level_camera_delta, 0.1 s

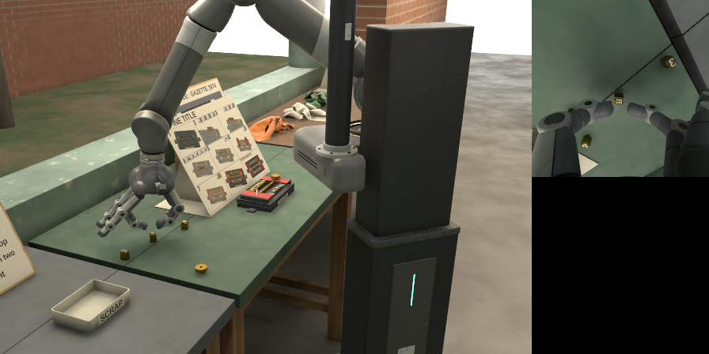R -295 622 1294, -8 100 -3, -92 -8 -38, 20, tips 0 -23 158, 30 125 157, 0 21 160, -30 122 159. Base. Camera 1462, 0 35 94, 100 0 0

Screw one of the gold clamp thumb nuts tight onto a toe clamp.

R500503500500502500501t500500500i500500500m500500500r500503497
